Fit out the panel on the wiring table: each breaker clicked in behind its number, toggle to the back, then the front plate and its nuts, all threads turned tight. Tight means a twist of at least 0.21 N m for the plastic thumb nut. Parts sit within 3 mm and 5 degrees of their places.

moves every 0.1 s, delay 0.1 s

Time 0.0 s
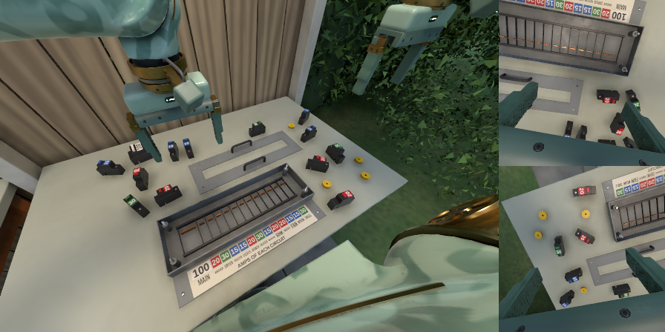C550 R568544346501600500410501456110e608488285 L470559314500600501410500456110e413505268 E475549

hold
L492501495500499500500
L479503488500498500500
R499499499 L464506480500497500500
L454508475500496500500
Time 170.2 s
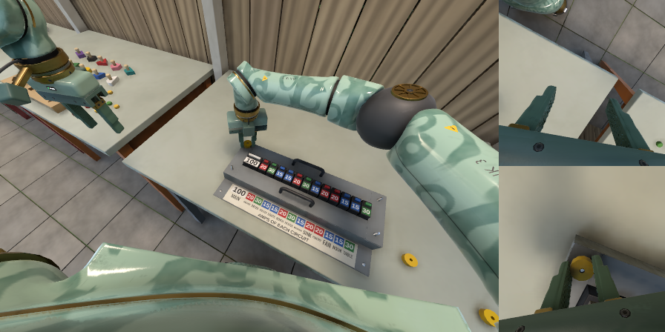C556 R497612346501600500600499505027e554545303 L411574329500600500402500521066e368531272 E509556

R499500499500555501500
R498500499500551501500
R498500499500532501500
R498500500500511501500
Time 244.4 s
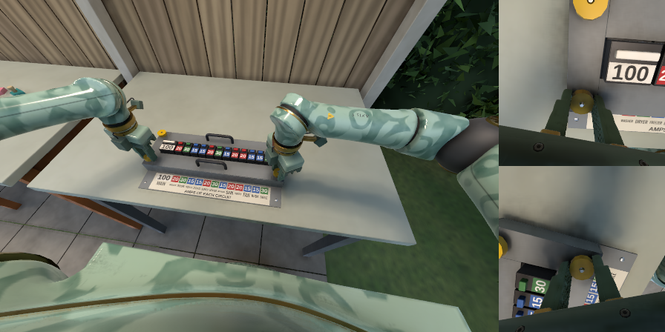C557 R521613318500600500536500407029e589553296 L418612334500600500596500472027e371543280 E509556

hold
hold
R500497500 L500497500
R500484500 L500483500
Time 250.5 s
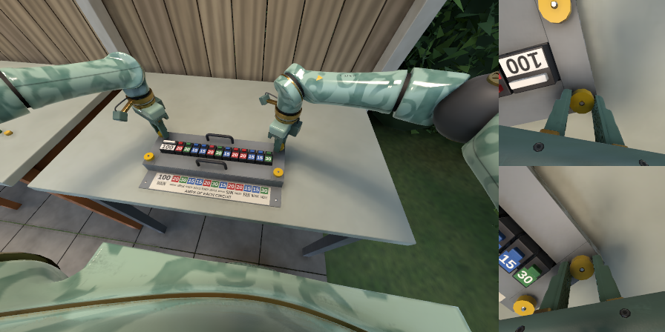C556 R524612344500600501562499578029e580539301 L421611360500600500424500565028e385541299 E509556

R501503497499557500500 L500502500500557500500e500504500
R500503497499556501500 L499502500500556499500
R500503497499556501500 L499502500500556499500
R500503497499556501500 L499502500500556500500
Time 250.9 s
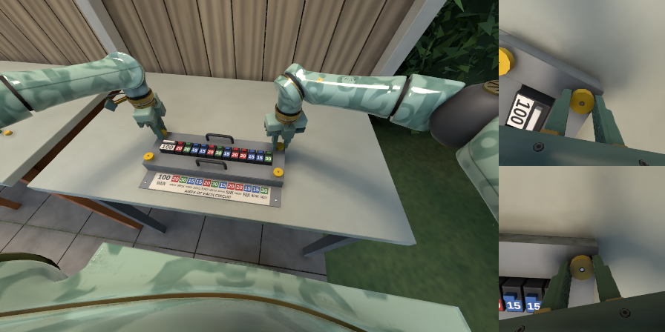C556 R524612344501600501600499505029e580542301 L421610360500600500498500600028e385542298 E509556

R500503497499556501500e502515498 L499502501500556500500
R500503497499557501500 L499502501500557500500
R499503497499556501500 L499502501500556500500
R499503497499556501500 L499502501500556499500e500503499
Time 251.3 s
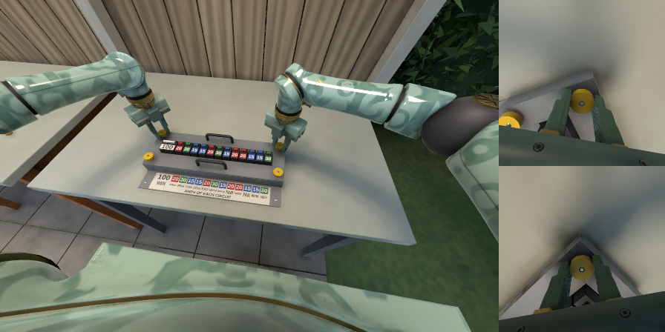C556 R524612344501600501571500429029e581547300 L421610360500600500573500568028e385545298 E509556

R499503497500556501500 L499501501500556499500
R499503497500556501500 L499501501500556499500
R499503497500556501500 L500501501500556499500
R499503498499552501500 L500501501500552499500
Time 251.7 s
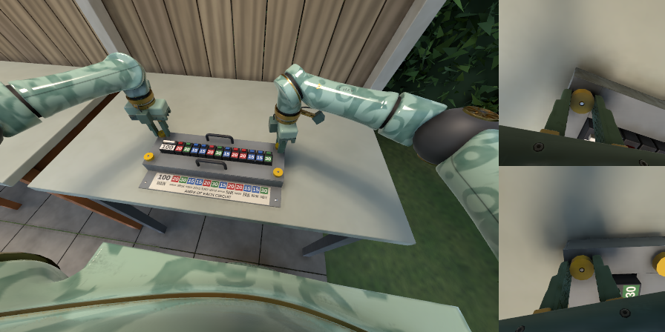C556 R524612344501600501494501400029e581552299 L421611360500600500600500491028e385547298 E509556

R499503498499533501500 L500501501500533499500
L500501501500512500500
hold
hold
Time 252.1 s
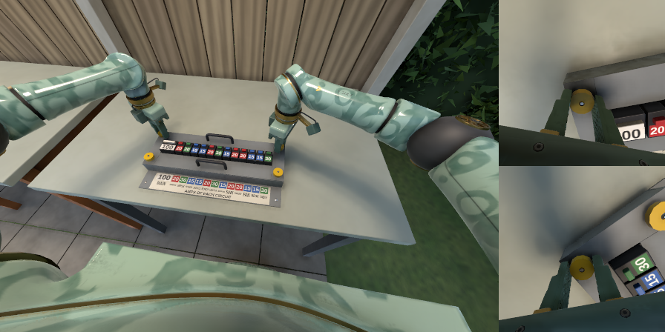C556 R525612344501600500448501415029e580554299 L421611360500600500584500445028e385549298 E509556

R500500500500500500500 L500500500500500500500
hold
hold
hold
L500500500500500500500
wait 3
R499501499499478500510 L500500500501478500511
R499502498499455500500 L500501501501455500500
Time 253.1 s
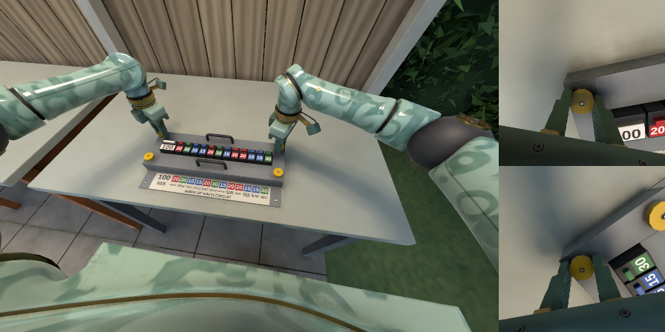C556 R525612344501600500448501415029e581554299 L421611360499600500584500445028e385549298 E509556

R499502498500446500500 L499501500500446500500
R500500500500445500500 L500500499500445500500
R501499500500445500500 L500499499500445501500
R500499500500445500500 L500499500500445501500
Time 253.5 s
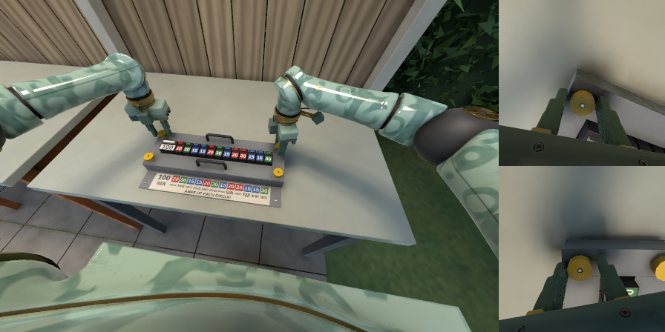C556 R524613344501600500521500402039e581550299 L421611360500600500598500517039e385548297 E509556

R500499500500445500500 L501500500501445501500e500492501
R500499499500446500500 L501500499501445501500
R500499499500445499500 L500499499500445500500
R500500500500446499500 L499500499500446500500
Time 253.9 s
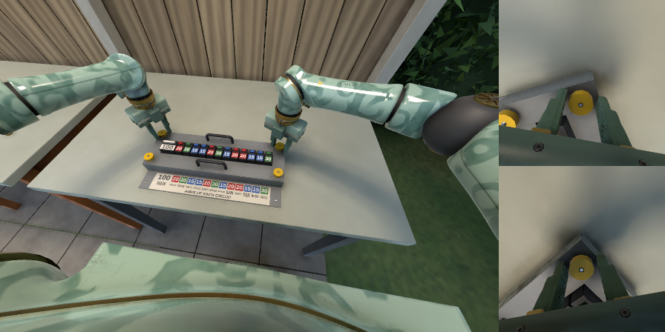C556 R524613343500600500587500450039e581545300 L421611360500600500553500585039e385545298 E509556

R500499500500446500500 L499500500500445501500
R501500499500445500500 L500499500500445501500
R501499500500445500500 L501499499500445501500e500492500
R500499500500445500500 L501500499501445501500
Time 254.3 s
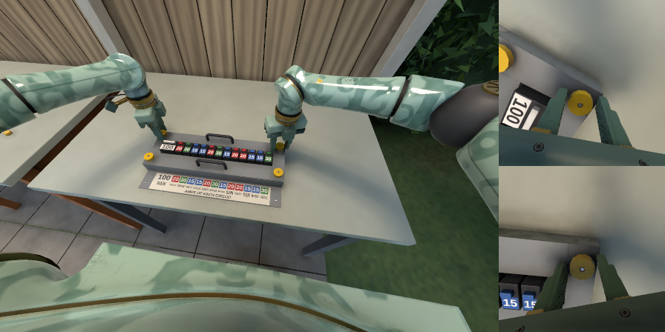C556 R524613343500600500595500531039e580541300 L421611360500600500472500596039e385543298 E509556

R500499500500446499500 L500500499501446500500
R500500499500446499500 L500500499500446500500
R500499500500445500500 L500499500500445500500
R500499499499445500500 L501499500500445501500e502492502
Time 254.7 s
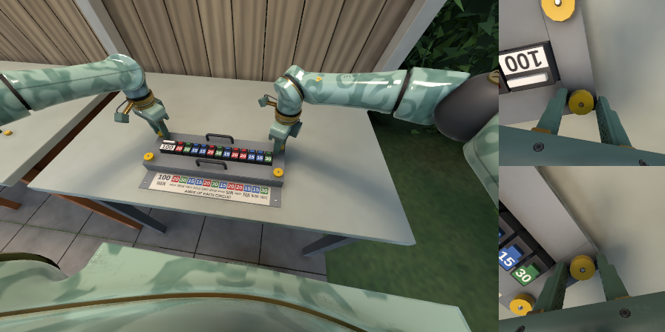C556 R524613344501600500541500591039e579538301 L421611360500600500410500544039e385541299 E509556

R500500500500445500500 L500499499500445501500
R500500500500445500500 L500499499500445501500
R500499499500445499500 L500500499500445500500
R500499499500446499500 L500500500500445500500
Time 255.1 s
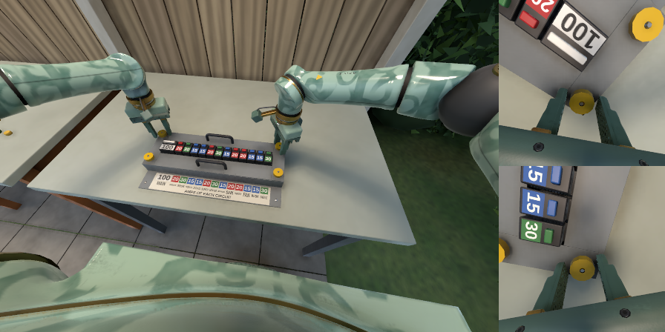C556 R524613344500600500459500591039e579535301 L421611360500600500407500462039e386538299 E509556

R500499500500446500500 L500499500501445501500e503491503
R501500500500453500484 L500499499500453501484
R500500499500492500500 L500499499500492500500
R500500499500533500500 L500500499500533499500
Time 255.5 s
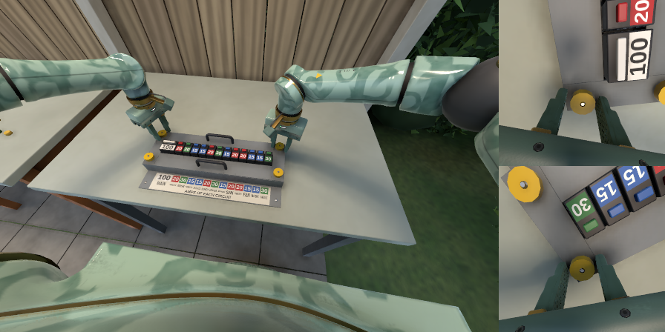C556 R524613344500600500407500536029e578533301 L421611360500600500462500407028e387535300 E509556

R500500499500551500500 L500500500500552499500
R500500499500555500492 L500500500500555499494
R500500499500556501500 L500499500500555499500
R500500499500555501500e504509499 L500499500500555499500
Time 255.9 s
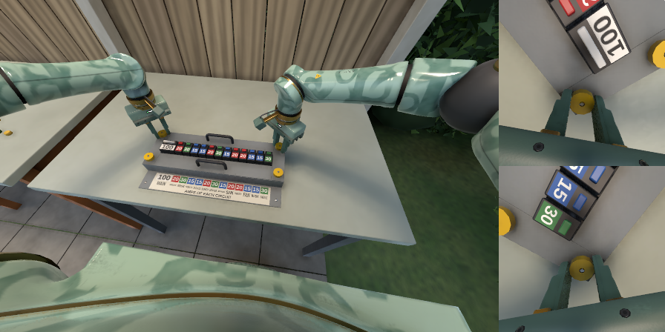C556 R524613344501600500446500584029e578534301 L421611360500600500414499449027e386538300 E509556

R500500499500555501500 L500499500500555499500
R500500498500554501500 L500499499500555499500e498503498
R500500498500555500500 L500499499499555498500
R500500498500555500500 L500499500499555499500
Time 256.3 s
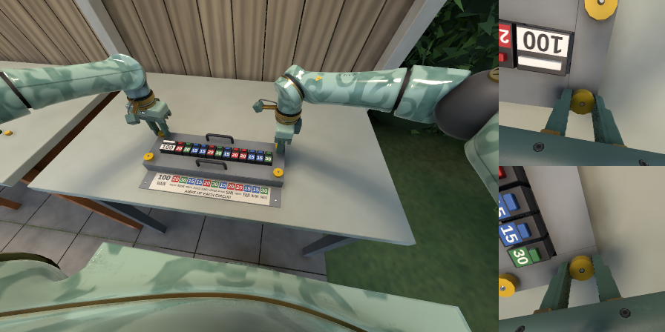C556 R524613344500600500526500596029e579538301 L421611360499600500405499530027e385540299 E509556

R500500498500555501500 L499499500499555499500
R500500498500555501500 L499499500499555499500
R500500498500555500500 L499499500500555499500
R500500498500555500500 L499499500500555499500e499503499
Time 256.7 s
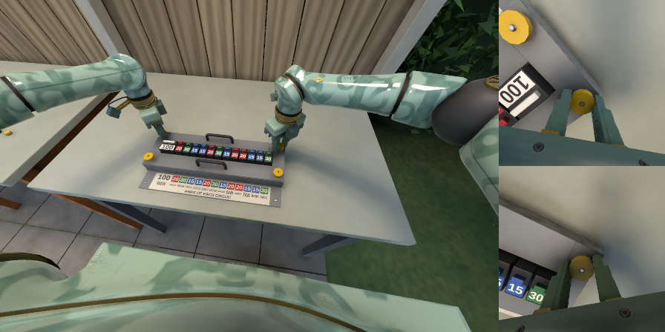C556 R524613344500600500589500545029e580540301 L421611360500600500458500591027e385543298 E509556

R500500498500555501500 L499499500499554499500
R500500498500555501500 L499499500499555499500
R500500498500555501500 L499499501500556499500
R500500498500555501500e502513498 L499499501500555499500
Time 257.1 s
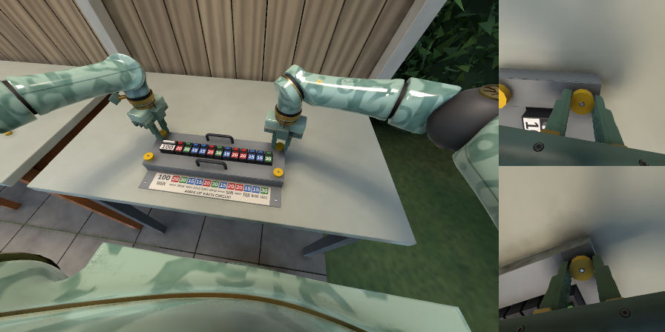C556 R524613344501600500593499463029e580544300 L422611360500600500540500592027e385545298 E509556

R499500498500555501500 L499498501500554500500
R499500498500555501500 L499498501500554500500
R499500498500555501500 L499498501500555499500
R499500498500554501500 L499498501500555499500e500502500
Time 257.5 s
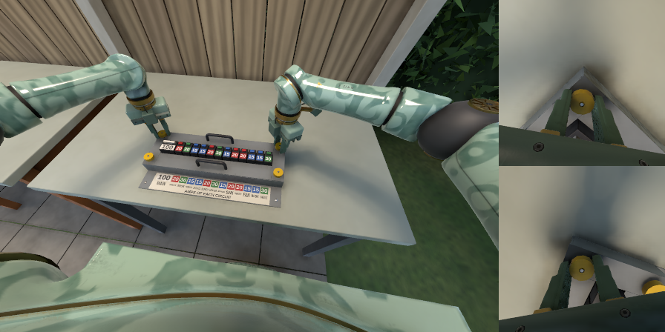C556 R524613344501600500534500406029e581549300 L421611360500600500595500532027e385548297 E509556

R499500498500554501500 L499498501500555499500
R499500498501551501500 L500498501500551499500
R500500498500532500500 L500498501500532499500
R500500498500511500500
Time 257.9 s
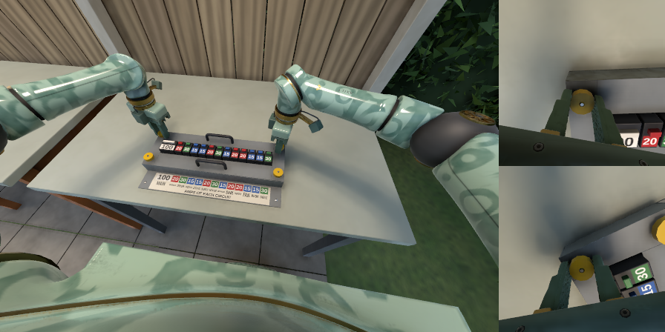C556 R524613344500600500456500410029e581553299 L421611360499600500588501453027e385549297 E509556

hold
hold
R500499499500500500500 L500499499500500500500
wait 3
R500499499500476500510 L500499500500476499511
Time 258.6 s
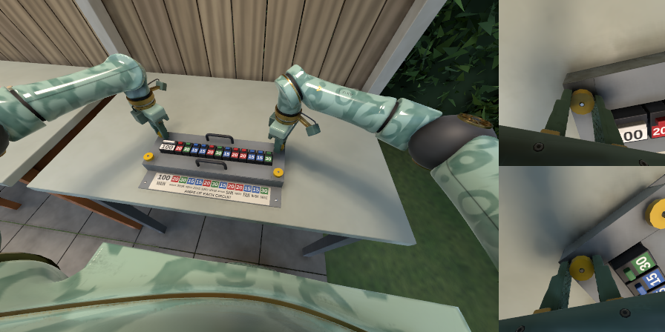C556 R524613344500600500446500416029e581554299 L421611360499600500583501444027e385549297 E509556

R500500498500453500500 L500498501501453500500
R500499499500445500500 L500498501501445500500
R500499499500445499500 L501499500500445500500
R500499500500445499500 L500500500500445500500
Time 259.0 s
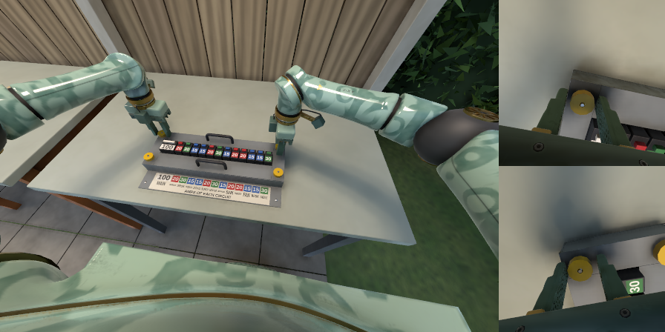C556 R524613343500600500500500400039e581550299 L421611360500600500600500497038e385548297 E509556

R500499500500445500500 L500500499500445501500
R500499499500445500500 L500499499500445501500e500492501
R500499499500445500500 L501499499500446501500
R500500500500445500500 L500499499501446501500
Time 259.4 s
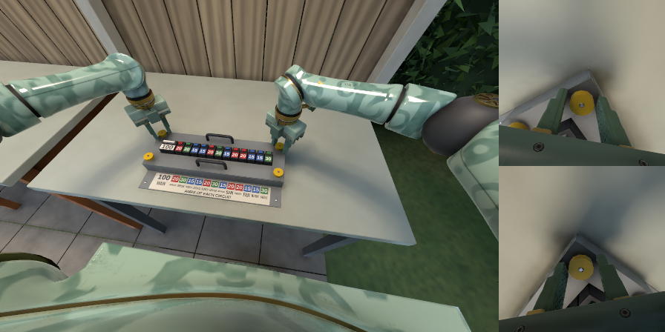C556 R524613343500600500574500433039e581545300 L421611360500600500569500572038e385546298 E509556

R500499500500445500500 L500500500501445501500
R500499499500445499500 L500500500500444500500
R500499500500446499500 L500499500500445500500e501492502
R500499500500446500500 L500499499500445501500
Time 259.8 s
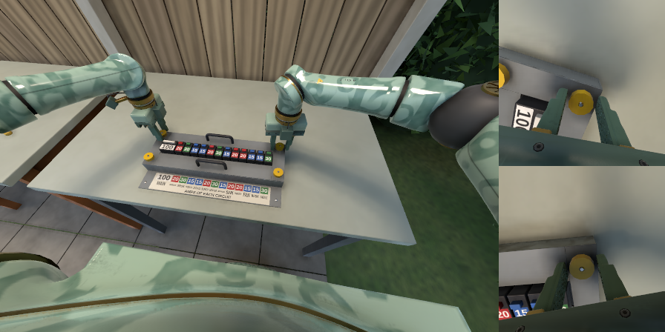C556 R524613343501600500599499511039e580541300 L421611360500600500493500600038e385544298 E509556

R501499500500445500500 L501499499500445501500
R501500499500445500500 L501499499500445501500
R500499499500445500500 L500500499500445500500
R500499500500446500500 L500500500501446500500
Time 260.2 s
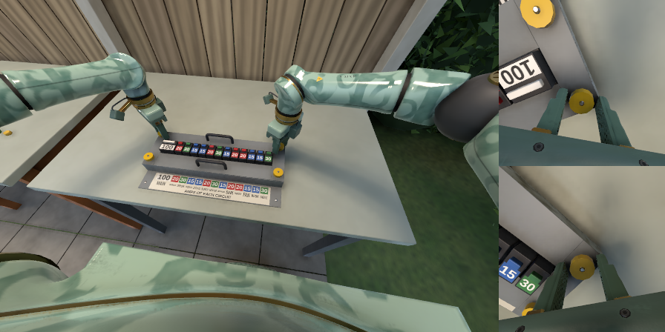C556 R524613343500600500559500581039e580538301 L421611360500600500421500561038e385541299 E509556

R500499500500445499500 L499499499500445501500
R500499500500445499500 L500499499500445501500e502491502
R500499499500445500500 L500499500500445501500
R500500499500445500500 L500499499500446500500
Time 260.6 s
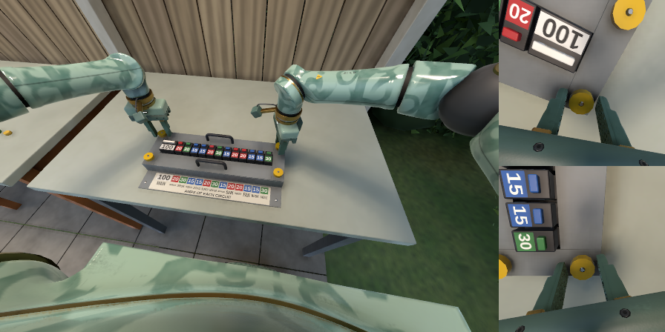C556 R524613344500600500479500598039e579535301 L421611360500600500402500482038e386539299 E509556

R500500500500445499500 L500500499501445500500
R500499500500445499500 L500500500501445501500
R500499499499453500484 L500500499500452501484
R500500499500492500500 L500499499500491500500
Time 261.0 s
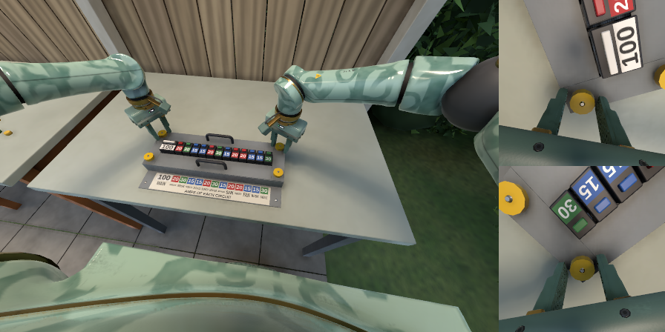C556 R524613344500600500413500550039e578533301 L421611360500600500447500415038e386536300 E509556

R501500500500533500500 L500499500500533499500e499501499
R501500500500552500500 L500499500500552499500
R501500499500555500493 L500499500500555500500
R501500499500555501504 L500499500500556500493
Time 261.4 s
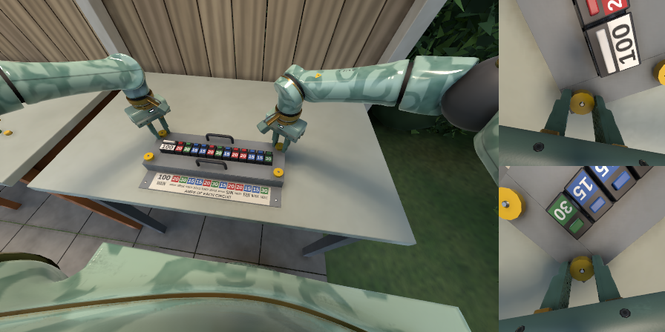C556 R524613344500600500430501571028e578533301 L421611360500600500427500432028e386537300 E509556

R501500499500555501500 L500499500500556499504
R501500499500555500500e504509499 L500499499500555499500
R501500499500556500500 L500498499500555500500
R501500498500555500500 L500498499500554499500e499503499
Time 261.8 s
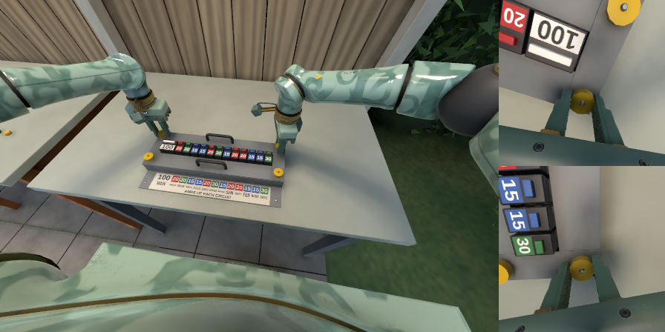C557 R524613344500600500506500600028e579536301 L421611360500600500400500510027e386540299 E509556

R501500498500555500500 L499498499500555499500
R501500498500555500500 L499498499500555499500
R501500498500556500500 L499498500500555499500
R501500497500555500500 L499498500499554499500
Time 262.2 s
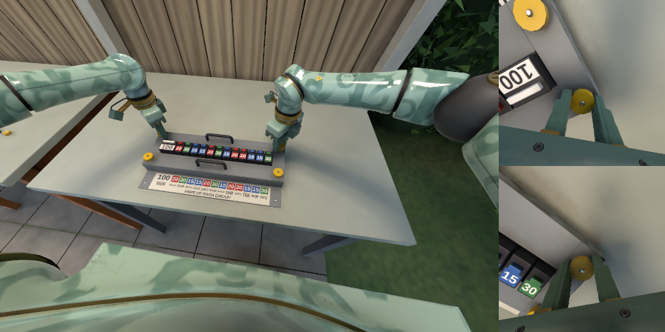C557 R524613344500600500578500562028e579539301 L421611360500600500441500581027e385542298 E509556

R501500497500555501500 L499498500499554499500
R500500497500555501500 L498498500500555499500e500502500
R500500497499555501500 L498498500500555499500
R500500497499555501500 L498498501500555500500
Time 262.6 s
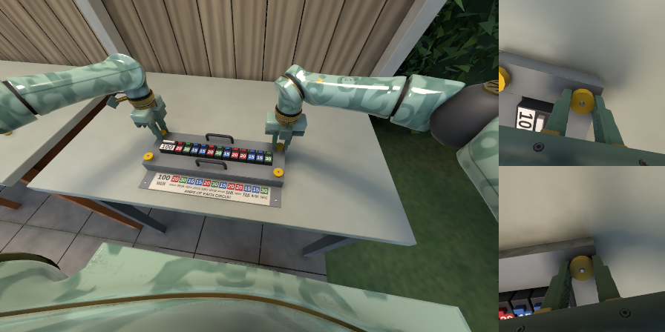C557 R524613344500600501599500484028e580542300 L422611360500600500520500598027e385544298 E509556

R500500497499555500500 L498498501500555500500
R500500497500555500500e502513498 L499498501500555500500
R499500497500555501500 L499498501500554499500
R499500497500556501500 L499498502500555499500
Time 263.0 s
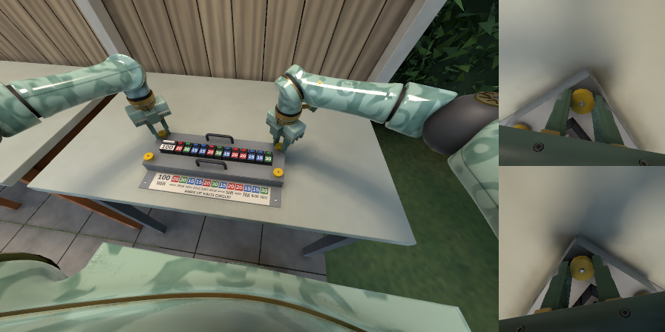C556 R524613344501600500554500416028e581546300 L422611360500600499586500551027e385547298 E509556

R499500498499555501500 L499498502501555499500
R499500498499555501500 L499498502501555499500e500502500
R499500498500551501500 L500498502500551499500
R499500498500532500500 L500498502500532499500
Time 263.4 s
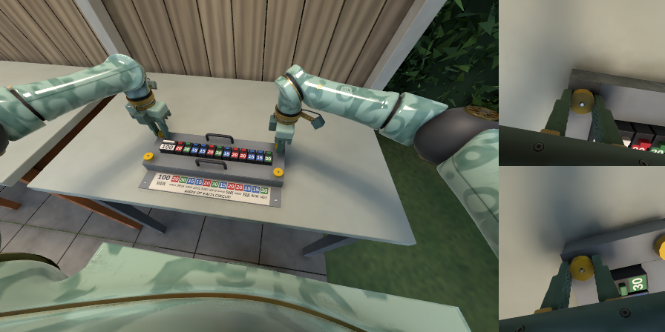C556 R524612344500600500473500404027e581551299 L421611360500600499595500470027e385549297 E509556

hold
R499500498499502500500
L500497502501500499500
hold
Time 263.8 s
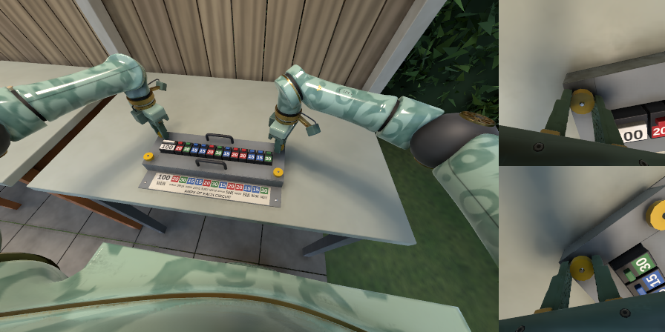C556 R524612344501600500447501415027e581553299 L421611360499600499583500444027e385550297 E509556

hold
R500499500500500500500 L500500500500500500500
hold
hold
hold
R500500500 L500500500500500500500
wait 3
R500500500500496500511 L500499500500495500511
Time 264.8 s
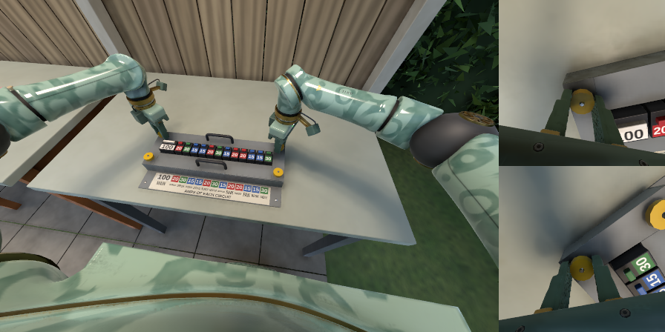C556 R525612344501600500447501415027e581553299 L421611360499600499582500443027e385550297 E509556

R499500499500476500500 L500499501501475500500
R499500498499455500500 L500498501501455500500
R500499498499447500500 L500498500501447500500
R500498499500446500500 L500498500501445501500
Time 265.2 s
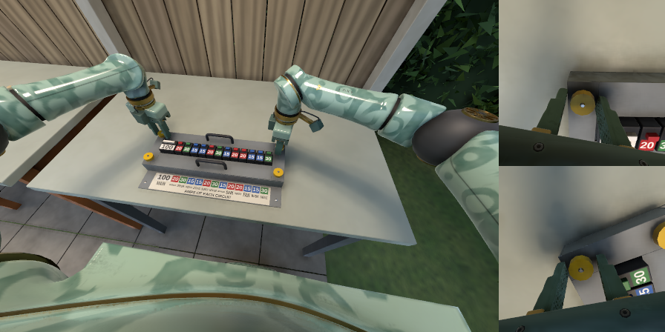C556 R524613343501600500480500402038e581551299 L421611360500600500597500476038e385549297 E509556

R500499499500445500500 L500499499500445501500
R500499500500445500500 L501499500500445500500
R500499500500445500500 L500500500500445500500e500492501
R500499500500445500500 L500500499500445501500
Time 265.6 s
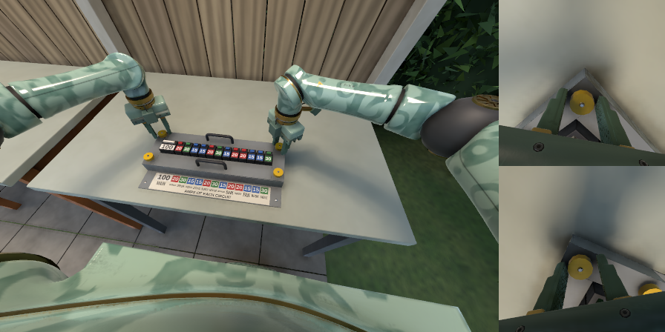C556 R524612343500600500559500419038e581546300 L421611360500600500583500556038e385547297 E509556

R501500499500446500500 L500499499500445501500
R500500499500445500500 L501499499501445501500
R500499500500445499500 L500499499500445501500
R500499500500445499500 L500499500500445500500
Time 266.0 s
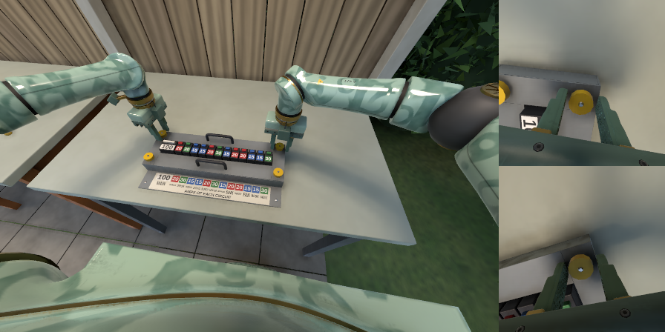C556 R524613343500600500599500489038e580542300 L421611360500600500514500599038e385545298 E509556

R500499500500445500500 L500500500500445501500
R500499500500446500500 L500500499500446501500e501492502
R501499499500445500500 L501499499501445501500
R500499500500445500500 L500499499501445501500
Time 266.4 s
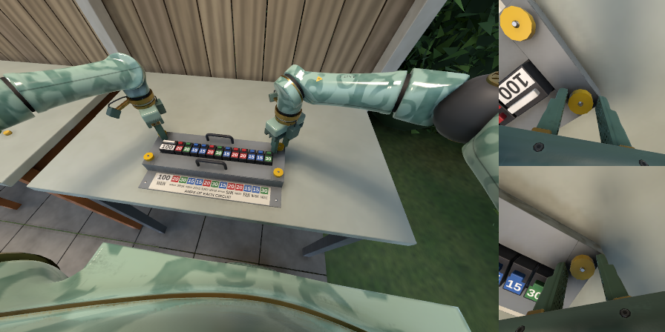C556 R524613343501600500575500566038e579538301 L421611360500600500436500577038e385542298 E509556

R500499499500445500500 L500499500500445500500
R500499500500445500500 L500499500500445500500
R501499500500445499500 L500499499500445501500
R500500499500445499500 L501499499500445501500e501490500
